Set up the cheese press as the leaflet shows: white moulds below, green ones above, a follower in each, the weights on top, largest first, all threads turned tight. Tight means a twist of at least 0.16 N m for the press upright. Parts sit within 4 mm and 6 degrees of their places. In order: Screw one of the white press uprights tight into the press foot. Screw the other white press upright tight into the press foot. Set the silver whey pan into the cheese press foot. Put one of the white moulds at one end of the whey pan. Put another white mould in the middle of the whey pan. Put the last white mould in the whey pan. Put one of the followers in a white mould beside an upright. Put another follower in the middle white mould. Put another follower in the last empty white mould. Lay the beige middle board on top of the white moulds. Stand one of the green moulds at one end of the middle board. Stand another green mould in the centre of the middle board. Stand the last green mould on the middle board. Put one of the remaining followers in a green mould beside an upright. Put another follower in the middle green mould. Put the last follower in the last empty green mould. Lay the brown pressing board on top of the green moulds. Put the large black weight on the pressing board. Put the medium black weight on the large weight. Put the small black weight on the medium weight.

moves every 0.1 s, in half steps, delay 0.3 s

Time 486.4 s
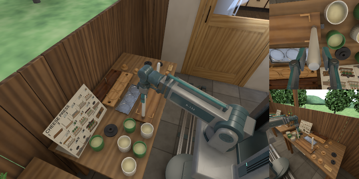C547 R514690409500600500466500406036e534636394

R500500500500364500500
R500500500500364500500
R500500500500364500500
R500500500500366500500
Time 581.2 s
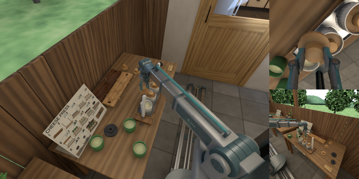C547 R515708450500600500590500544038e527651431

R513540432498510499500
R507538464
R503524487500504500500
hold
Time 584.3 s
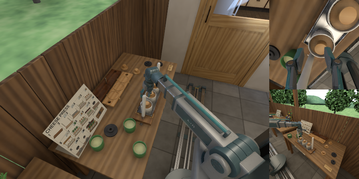C547 R515707434481598501596518523045e538651410

R419540594500526540500
R420552592500526540500
R422560591500526540500
R424566588500526540500
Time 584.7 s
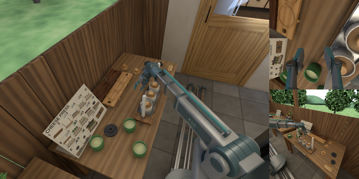C547 R502707450458591505591541508045e537653423

R426568586500526540500
R425568584502526541500
R428568583500526540500
R433564577501524535500
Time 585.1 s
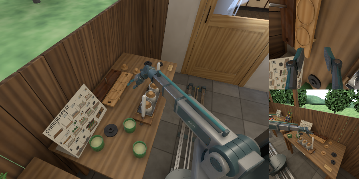C547 R488717466439578513578562494045e534667435

R448552561501520527500
R465538541501514520500
R482520521501508511500
hold
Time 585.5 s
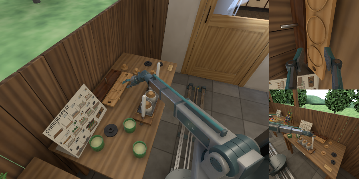C547 R475728481426563523561578484045e529685445

hold
hold
R500512500
R500522500
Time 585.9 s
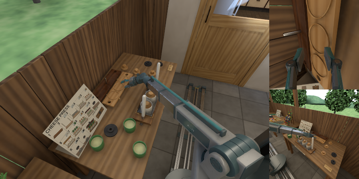C547 R472732485423558527554582481045e527692448

R500534500
R500538500
R500540500
R500538500
R500538500
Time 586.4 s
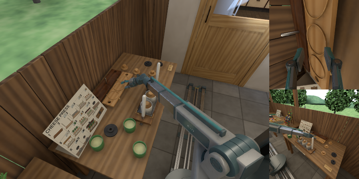C547 R472735485423558527555582481045e526695448

R497538500
R489532504
R479524509
R474514509
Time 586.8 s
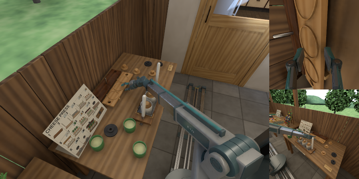C547 R472742485423558527554582481045e526701448

R474508509
R482502506
R492496503502500501500
R496486502502500504500
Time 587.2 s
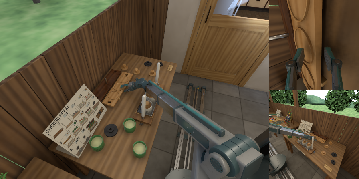C547 R470747485423558527554582481045e524706449

R493476502502500510500
R485464505505500515500
R479458506507500519500
R478460507507500519500
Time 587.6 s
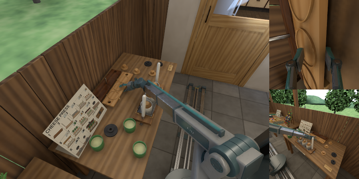C547 R467746486423557527554582481045e522706450

R482466506505500515500
R489478504
R495488503502500504500
hold
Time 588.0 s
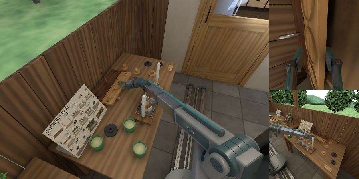C547 R463740487417548529545588484045e522705450

R499500502502500501460
R500500500500500500460
R500500500500500500460
hold
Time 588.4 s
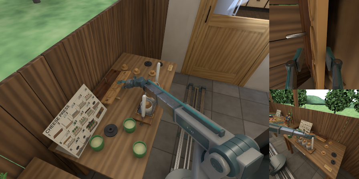C547 R462737488415544530542590485045e521704450

R500500500500500500464
hold
hold
hold
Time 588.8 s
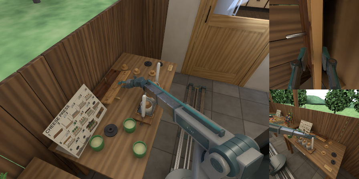C547 R462737488415544530542590485030e521704450

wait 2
R500486500500500500500
R504470498
R512448495500500503500
R523430488502500507500
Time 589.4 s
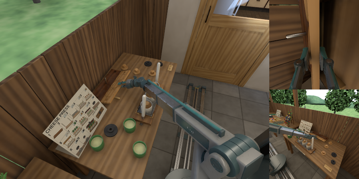C547 R462737488415544530542590485020e522704450

R544416477504500511500
R561406469505500512500
R578404462505500515500
R585406457505500515500
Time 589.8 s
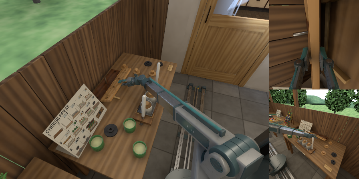C547 R465729487415543530541590485020e523698449

R586410453505500515500
R587412451505500515500
R587414448505500515500
R587414448505502515500
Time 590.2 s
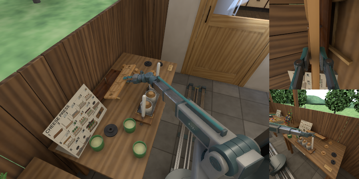C547 R478712480412536531534593488020e536687442

R588418447505502515500
R588418447505500515500
R591420449505500515500
R594424449505500515500
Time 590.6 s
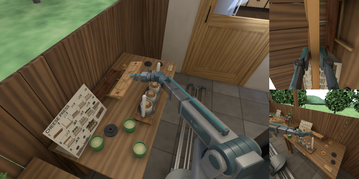C547 R494697471409528532526596491020e552677431

R598430450505500515500
R601434453505500515500
R607440455505500515500
R610450458505502515500
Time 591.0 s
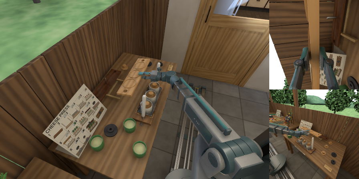C547 R511684462407520532519598493020e567669421

R606470462507502517500
R596492469506502518500
R566516478505500515500
R536528489504500511500
